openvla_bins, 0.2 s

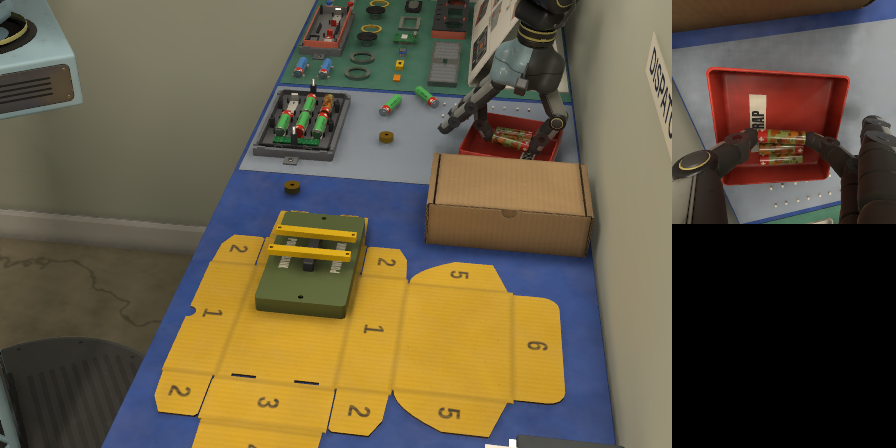R 297 -151 1556, -10 79 60, -93 -29 22, 60, tips 0 -46 176, 30 108 171, 0 37 178, -30 106 172. Base. Camera 1610, 0 -82 -57

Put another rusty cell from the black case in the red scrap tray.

128 128 128 128 128 128 101 128 122 129 128 128 128 128 136 130 128 128 128 128 128 128
